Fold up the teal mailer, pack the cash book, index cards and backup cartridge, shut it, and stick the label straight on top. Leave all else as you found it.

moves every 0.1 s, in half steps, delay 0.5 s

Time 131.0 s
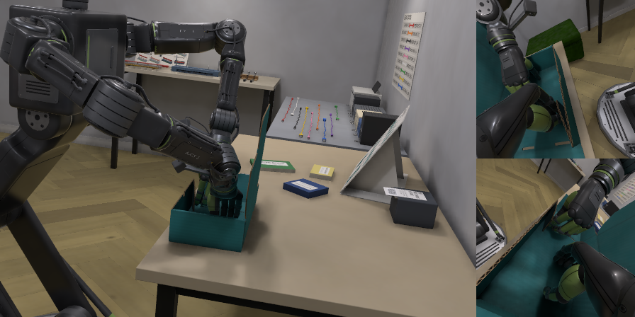C515 R508632564502600500513500599057t515511624i521584625m504583625r488583622l472585609e455552497 L496626596482598508488489599000t515459624i521449626m505451625r487449622l472447609e503524668

Rt498502501 L541460581487490492500e442536624
Ri500500499 L543482599486492496500e431538618
Ri500498500 L547496602485494499500e427532600
Rt500505499i500499500m500501500 L555504595483494500500e437532573
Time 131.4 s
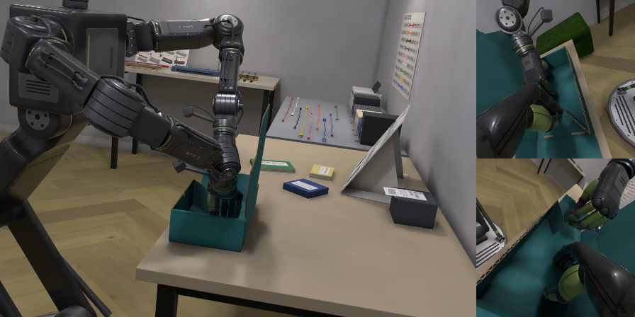C515 R508632565502600500513500599058t515511624i521584625m504583625r488583622l472585609e455552498 L503614599493599507481491598000t515459624i521449626m505451625r487449622l472447609e501520677

Rt501511499i500496501m500499500 L567508580483494500500e451538553
Rt501517498i500493500m501497500 L583516556482496502500e481542517
Rt501518498i500492500 L594530533480498505500
Rt501512499i499493500m500498500 L600534513480498503500
